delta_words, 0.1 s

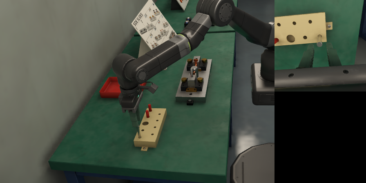R -114 719 1017, 0 100 0, -26 0 -97, 27. Base. Camera 830, -8 51 86, 99 15 0

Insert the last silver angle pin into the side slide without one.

R down 5 away 1 B500500500
